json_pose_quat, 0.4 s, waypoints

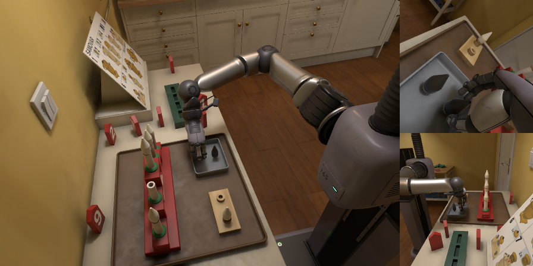R 394 -261 52, 0 0 -100, 7 100 0, 32, tips 12 16 104, 20 61 105, 5 61 105, -9 35 50. Base. Camera 471 297 666, -10 -72 -68, -98 20 -6
{"arm": {"position": [0.394, -0.261, 0.052], "rotation": [0.000, 0.036, 0.999, -0.001], "gripper": 0.032, "thumb": [0.012, 0.016, 0.104], "index": [0.020, 0.061, 0.105], "middle": [0.005, 0.061, 0.105], "ring": [-0.009, 0.035, 0.050]}, "base": [0.000, 0.000, 0.000]}

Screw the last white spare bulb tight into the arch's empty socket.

{"arm": {"position": [0.318, -0.163, 0.131], "rotation": [0.000, 0.041, 0.999, 0.000], "gripper": 0.033, "thumb": [0.012, 0.015, 0.104], "middle": [0.005, 0.062, 0.105], "ring": [-0.008, 0.034, 0.055]}}
